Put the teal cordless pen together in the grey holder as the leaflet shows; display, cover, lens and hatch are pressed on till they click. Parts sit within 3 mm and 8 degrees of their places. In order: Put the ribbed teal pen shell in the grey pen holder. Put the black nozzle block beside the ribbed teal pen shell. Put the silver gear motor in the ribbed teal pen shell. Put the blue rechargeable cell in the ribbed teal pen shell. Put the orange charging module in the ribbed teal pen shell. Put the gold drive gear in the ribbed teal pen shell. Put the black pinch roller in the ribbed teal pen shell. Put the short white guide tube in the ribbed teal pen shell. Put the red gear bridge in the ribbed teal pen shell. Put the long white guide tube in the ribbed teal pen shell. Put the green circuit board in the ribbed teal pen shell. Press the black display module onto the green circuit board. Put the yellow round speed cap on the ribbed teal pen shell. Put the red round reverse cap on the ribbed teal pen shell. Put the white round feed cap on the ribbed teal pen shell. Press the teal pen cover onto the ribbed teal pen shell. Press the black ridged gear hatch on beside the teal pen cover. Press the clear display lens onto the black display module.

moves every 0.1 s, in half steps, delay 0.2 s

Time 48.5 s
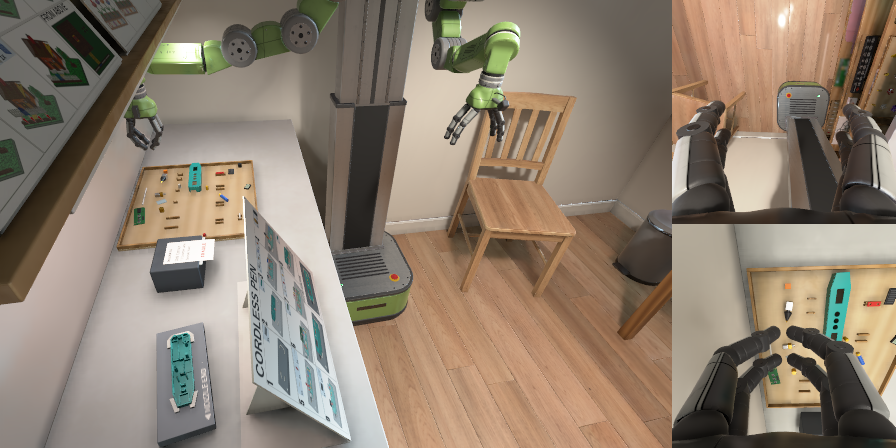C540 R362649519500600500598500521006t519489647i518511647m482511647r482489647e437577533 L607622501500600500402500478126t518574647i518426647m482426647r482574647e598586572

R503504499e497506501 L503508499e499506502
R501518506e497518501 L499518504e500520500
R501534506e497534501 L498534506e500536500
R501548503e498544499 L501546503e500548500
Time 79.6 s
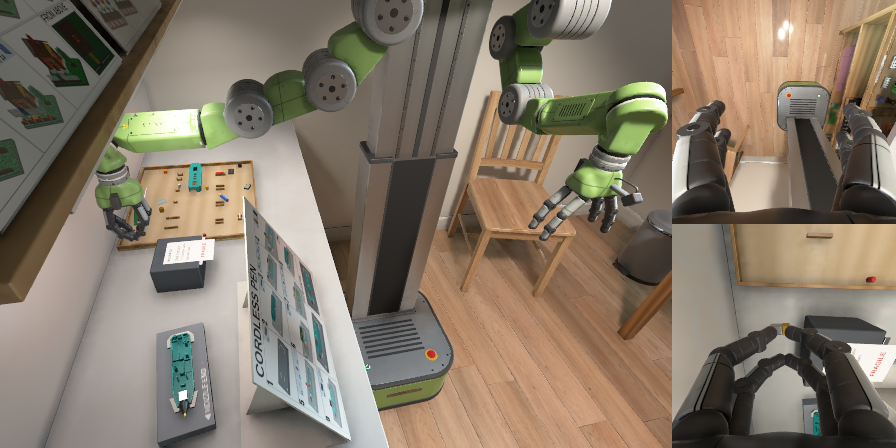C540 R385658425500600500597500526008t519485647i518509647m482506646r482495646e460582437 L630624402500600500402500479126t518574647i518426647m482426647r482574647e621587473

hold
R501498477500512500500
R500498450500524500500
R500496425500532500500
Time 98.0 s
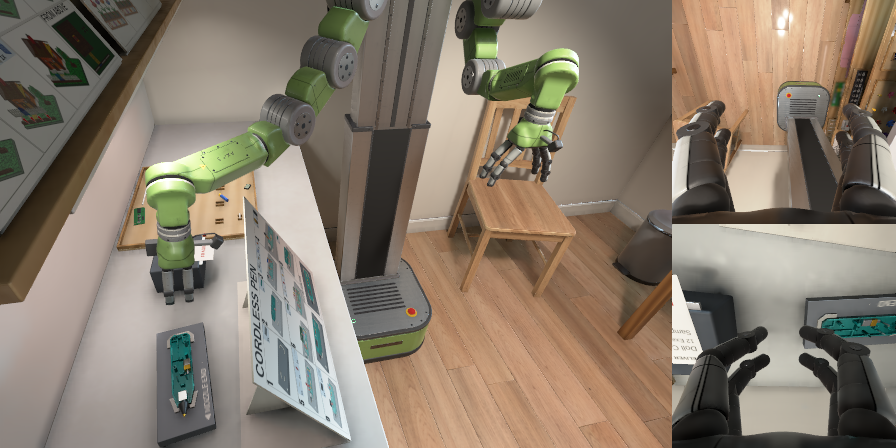C540 R424664385489599491533495406035t519475647i518525647m482526647r482474646e478593451 L619624451500600500402500479126t518574647i518426647m482426647r482574647e610587523

R498464561501494498500
R497478584502492497500
R494490602502490497500
R494496609504488498500
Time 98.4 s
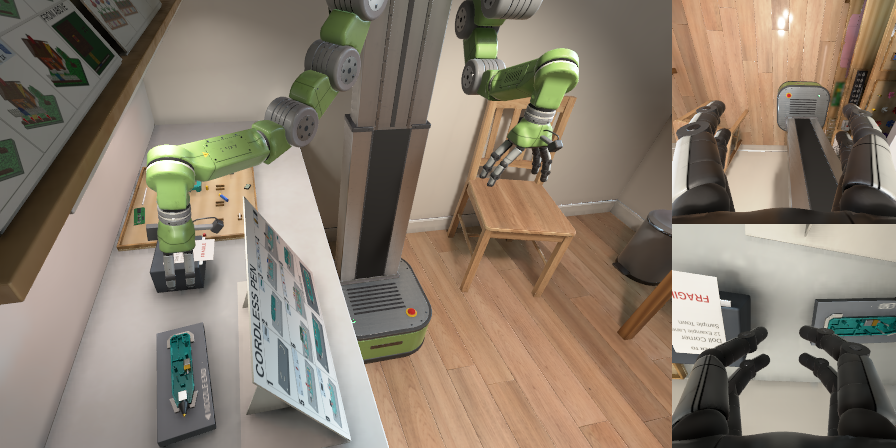C540 R423658393489599491536495407035t519475647i518525647m482526647r482474646e480597456 L618624451500600500402500479126t518574647i518426647m482426647r482574647e610587524

R495500612505488496500
R492500613505488496500
R494500614505488496500
R494500614505488496500
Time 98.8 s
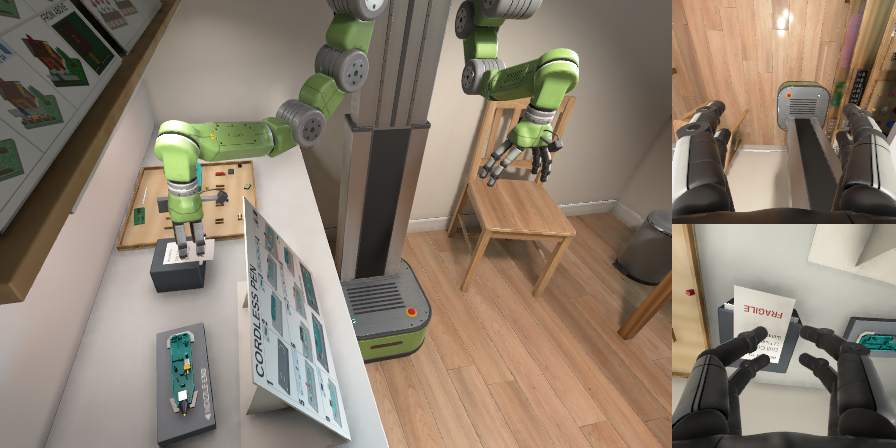C540 R422657415492599491544496410035t519475647i518525647m482526647r482474646e484604470 L619624451500600500402500479126t518574647i518426647m482426647r482574647e610587523

R494500614505488496500
R494498614506488499500
R494498614506488499500
R494500614505488496500
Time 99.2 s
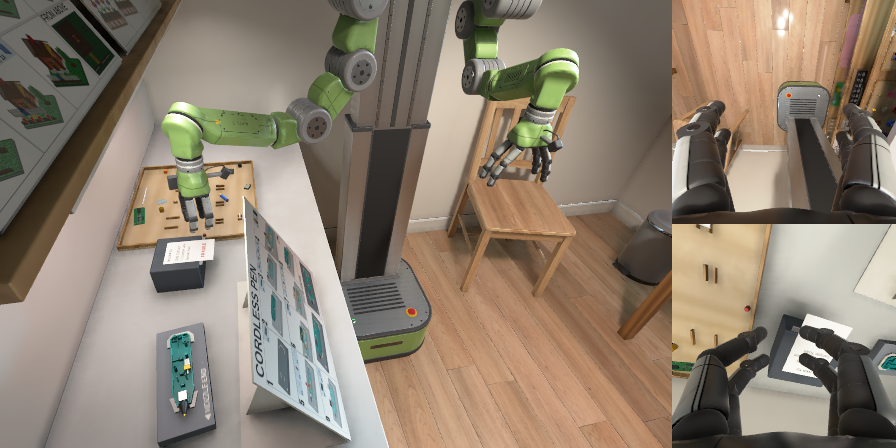C540 R420657439495600493552497414035t519475647i518525647m482526647r482474646e488607481 L618624451500600500402500479126t518574647i518426647m482426647r482574647e610587523

R494500614505488496500
R492500613506488499500
R492502613506488499500
R494504614507488497500
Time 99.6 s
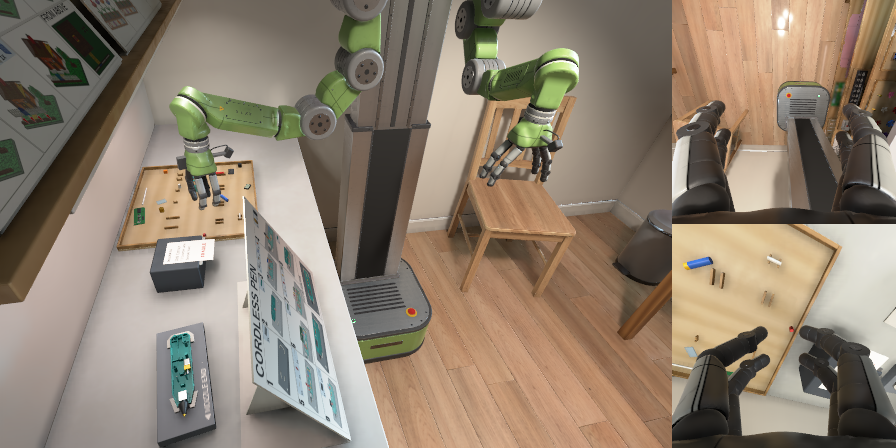C540 R418657462497600495559498419035t519475647i518525647m482526647r482474646e492608489 L619624451500600500402500479126t518574647i518426647m482426647r482574647e610587523

R494508609505488496500
R495516600504488498500
R495528583506490499500
R498540564506492499500
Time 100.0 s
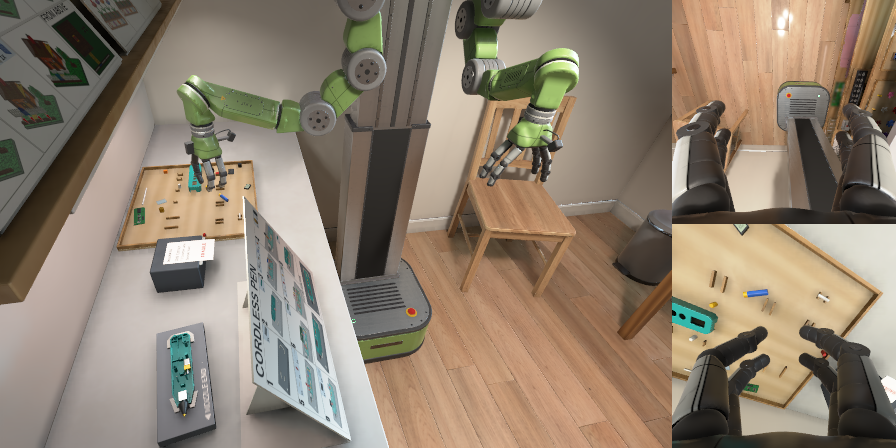C540 R417658482499600497565498424035t519475647i518525647m482526647r482474646e493608495 L619624451500600500402500479126t518574647i518426647m482426647r482574647e610587523

R499548538503494499500
R500550514503496499500
R501542503
R503530499
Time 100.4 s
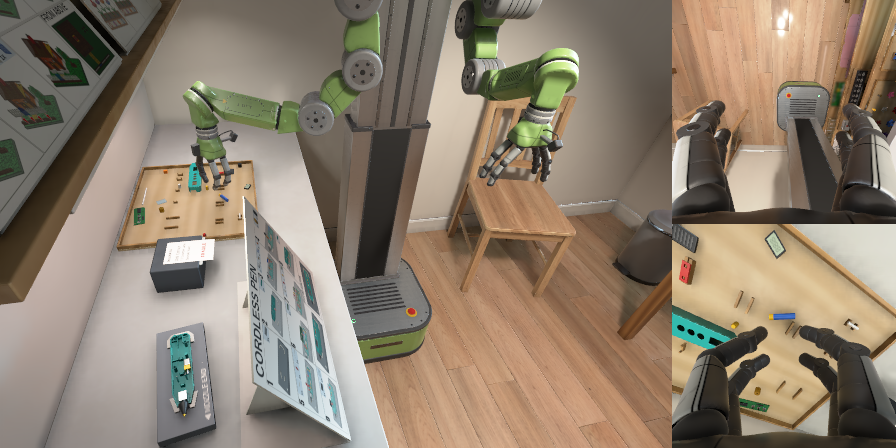C540 R416667497500600499570499429035t519474647i518525647m482526647r482474646e493609497 L619624451500600500402500479126t518574647i518426647m482426647r482574647e610587523

R504516501
hold
hold
hold
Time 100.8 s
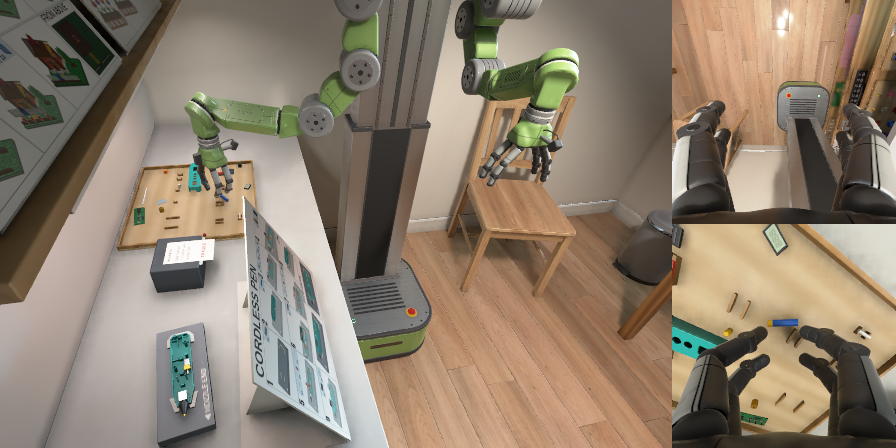C540 R416673496500600500570500429035t519475647i518525647m482526647r482474646e493610497 L618624451500600500402500479126t518574647i518426647m482426647r482574647e610587523

hold
hold
hold
R501500498
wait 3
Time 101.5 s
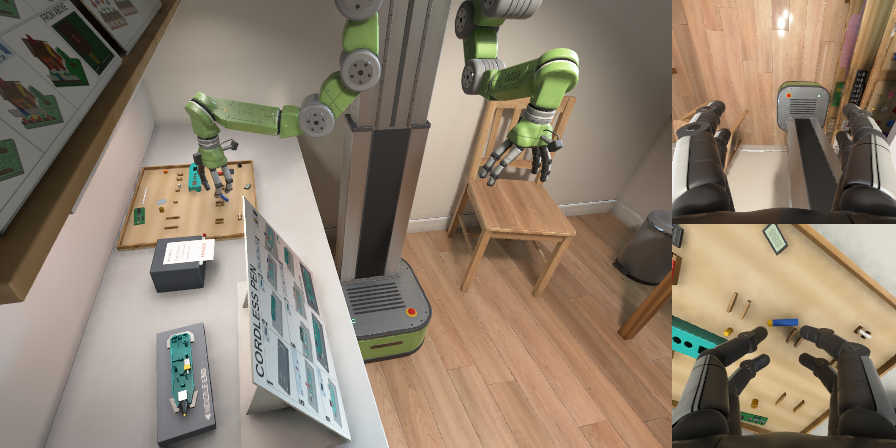C540 R416673496500600500570500429035t519475647i518525647m482526647r482474646e493610497 L618624451500600500402500479126t518574647i518426647m482426647r482574647e610587523

R500514500500498500500
R498530499499496502500
R500534500
R502524501
R503512499
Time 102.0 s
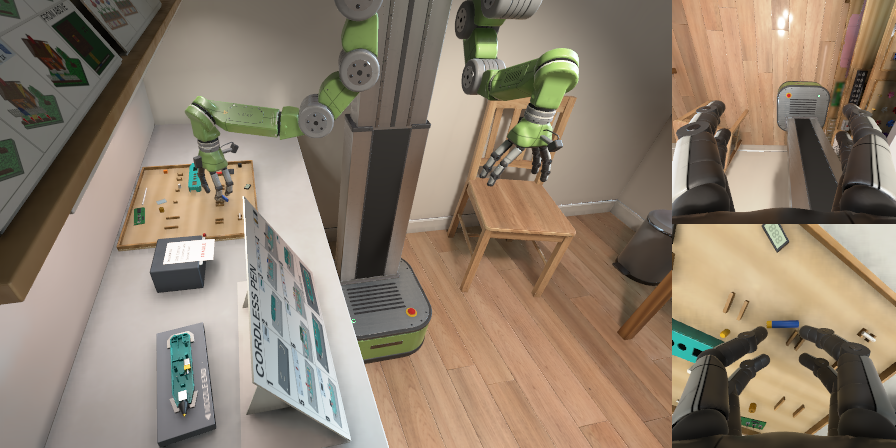C540 R416676496500600500571500430035t519475647i518525647m482526647r482474646e493611497 L619624451500600500402500479126t518574647i518426647m482426647r482574647e610587523

hold
hold
hold
hold
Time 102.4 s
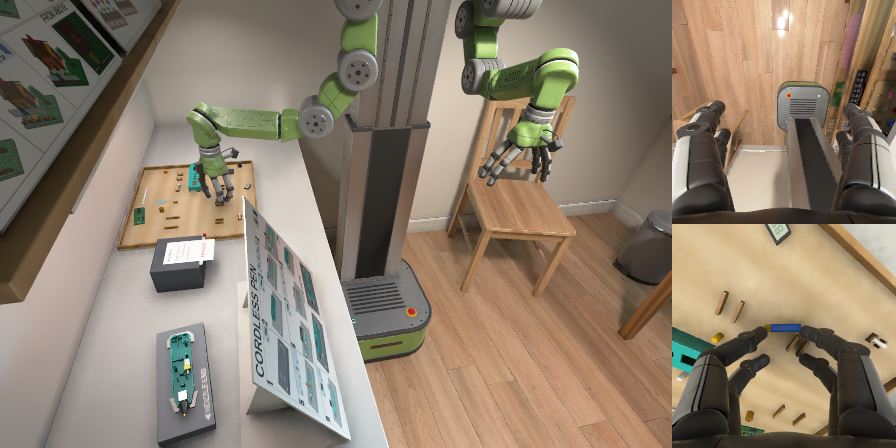C540 R416680496500600500572500430035t519474647i518525647m482526647r482474646e493611497 L618624451500600500402500479126t518574647i518426647m482426647r482574647e610587523

R502500501
hold
R502502501
Rt500504500i500497500m500497500r500502500
Rt500506500i500495500m500495500r500505500
Ri500499500
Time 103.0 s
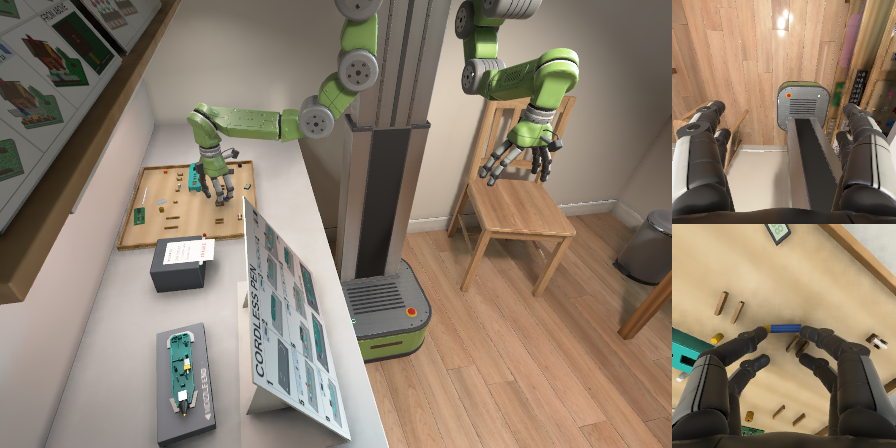C540 R416680496500600500572500430035t519475647i518525647m482526647r482474646e493611497 L618624451500600500402500479126t518574647i518426647m482426647r482574647e610587523

Rt500506499m500500499r500504500
Rm500500499r500504500
Rt500503499i500494499m500493498r500503499
Rt500505498i500489497m500488497r500508497
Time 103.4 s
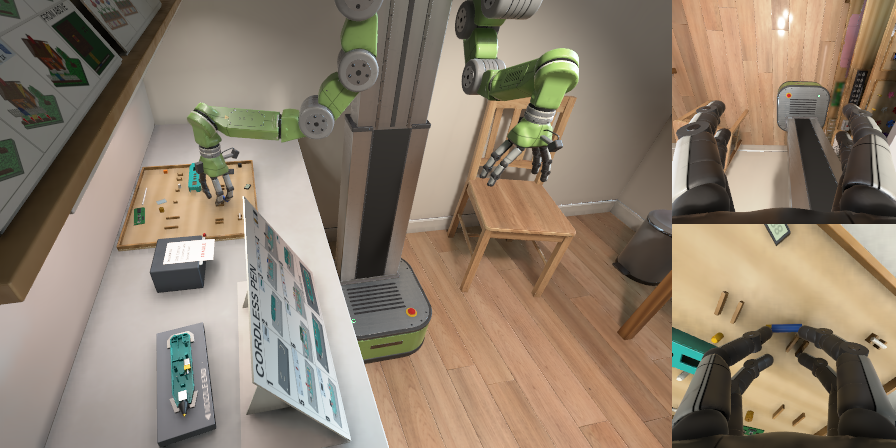C540 R416680496500600500572500430028t519480647i518524647m482525647r482479646e493611497 L619624451500600500402500479126t518574647i518426647m482426647r482574647e610587523

Rt500506498i500488497m500487497
hold
Rm500497499
hold
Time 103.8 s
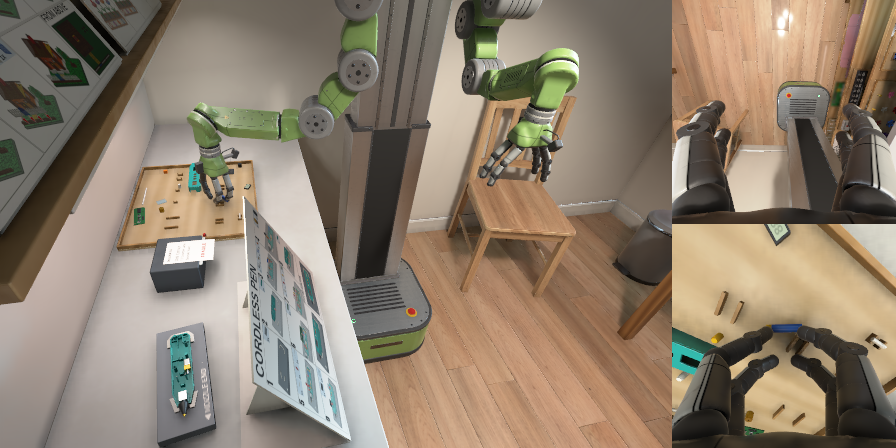C540 R416680496500600500572500430026t519481646i518523646m482514644r482486644e493611497 L619624451500600500402500479126t518574647i518426647m482426647r482574647e610587523

hold
R502490501
R502478501
R500460500t500505498i500491497m500502501r500499501 L502500501
R502448501t500503499i500494499m500505502r500496502
R502436501i500495499
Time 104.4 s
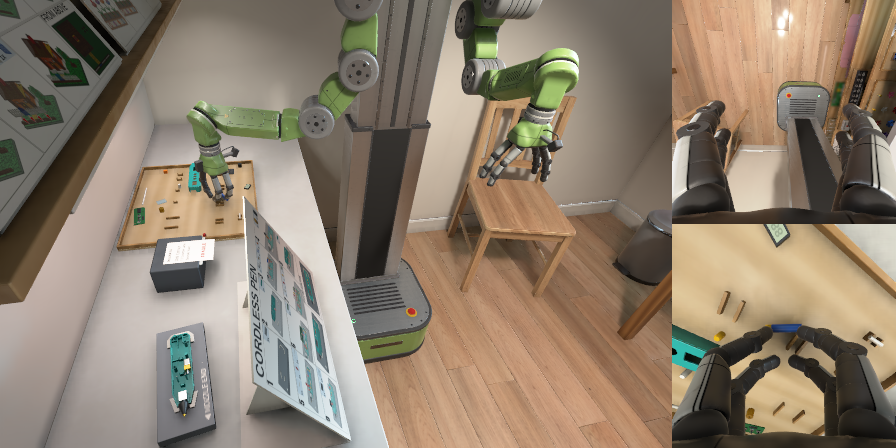C540 R416678496500600500572500430026t519481647i518522647m482512643r482487643e493611497 L618624451500600500402500479126t518574647i518426647m482426647r482574647e610587523

R502428501t500504499i500494499m500503501
R500428500i500493498m500499500r500500499
R502434501501500498500t500505498i500492497m500498499r500502499
R502444501t500506498i500491497m500497499r500503499
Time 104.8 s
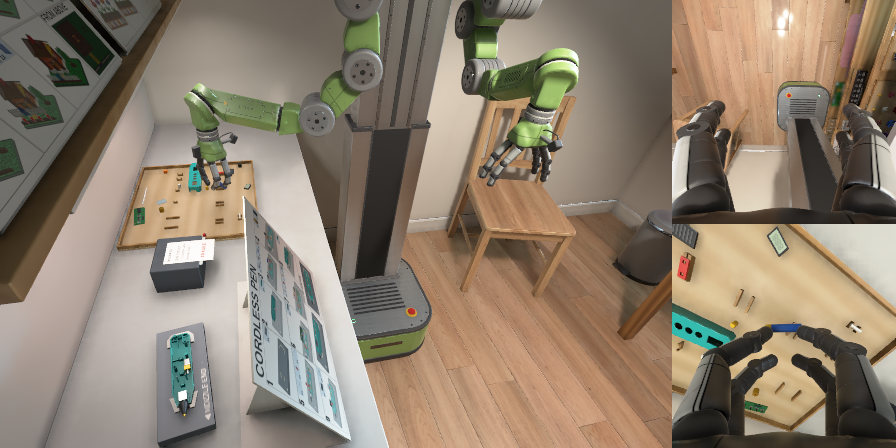C540 R416667496499600500572500430026t519480647i518522647m482516645r482484645e493609497 L618624451500600500402500479126t518574647i518426647m482426647r482574647e610587523

R500456500t500507498i500490497m500497499r500503499
R501474498
Rt500506498i500492497m500499500r500501500
R502498501t500504498i500495498m500504501r500496501
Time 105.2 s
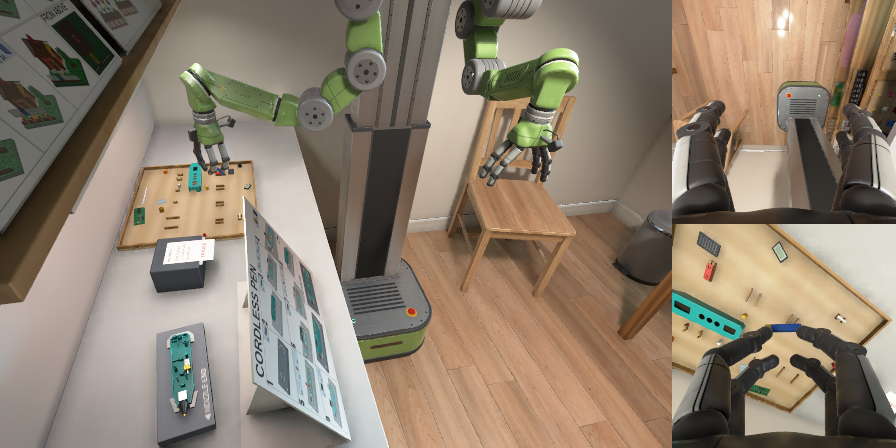C540 R416653496499600500571501430026t519480647i518522647m482514644r482486644e492606497 L619624451500600500402500479126t518574647i518426647m482426647r482574647e610587523

hold
Rt500503499r500496501
Ri500495499 B506500500
B517500500
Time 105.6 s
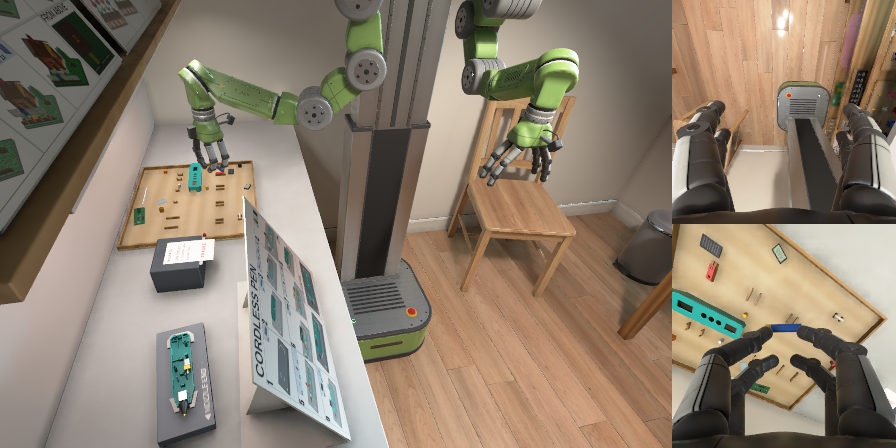C540 R416652496500600500572500430026t519480646i518522646m482516645r482485644e491605497 L619624451500600500402500479126t518574647i518426647m482426647r482574647e610587523

B529499500
B540499499
B549499499
B555499500
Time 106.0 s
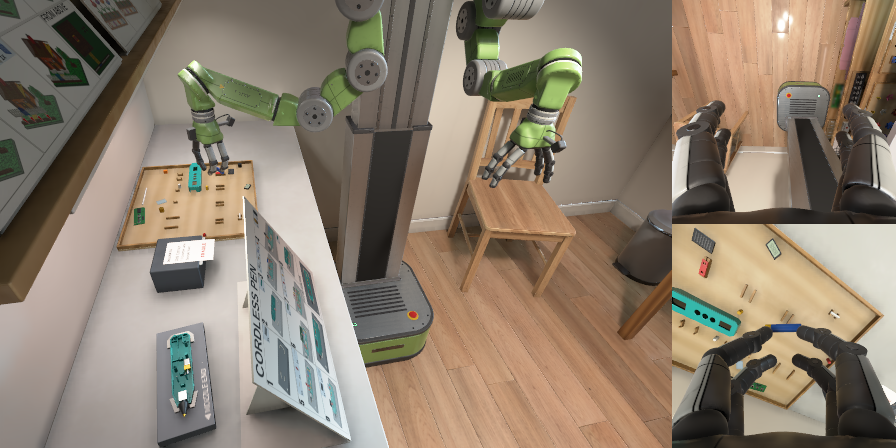C540 R417652491500600499572500430026t519480646i518522647m482517645r482483645e492605491 L619623447500600499402500479126t518574647i518426647m482426647r482574647e612587517

B557498500
B556498499
B552498499
B546499500
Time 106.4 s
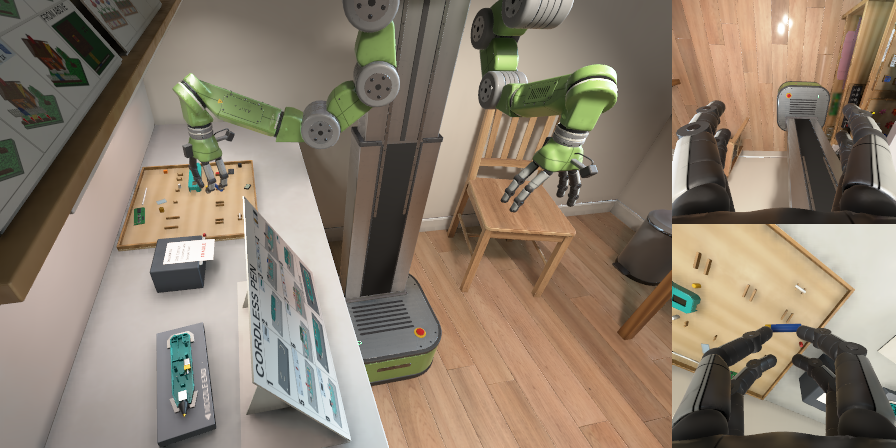C540 R421652467500600500572500430026t519480646i518522647m482517645r482483645e497605469 L624624423500600500402500480126t518574647i518426647m482426647r482574647e616587495

B537499500
B527499500
B515499500
hold
